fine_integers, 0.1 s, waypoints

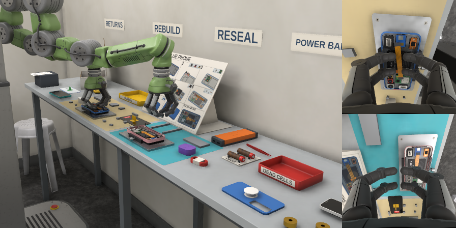R 347 -602 87, 0 0 -100, -100 1 0, 5, tips 18 -11 131, 18 11 131, -18 11 130, -18 -11 131. L 295 -152 25, 0 -1 -100, -100 -2 0, 13, tips 19 15 130, 18 -14 130, -18 -14 130, -18 14 130. Base. Camera -395 -1695 485, 56 78 -28, 81 -58 0
34729,-60202,8673,-22048,22355,67,516,1837,-1051,13077,1842,1065,13056,-1842,1053,13039,-1842,-1076,13057,29510,-15206,2540,22465,-21911,84,1267,1859,1464,13036,1842,-1403,13031,-1842,-1390,13048,-1842,1379,13036,0,0,0

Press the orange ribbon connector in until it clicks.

34704,-60203,8683,-22064,22360,105,511,1838,-1038,13054,1842,996,13032,-1842,1063,13032,-1842,-1086,13051,29453,-15125,3153,22422,-22061,-46,1495,1860,1503,13032,1842,-1503,13050,-1842,-1486,13070,-1842,1461,13045,-35,-50,-1
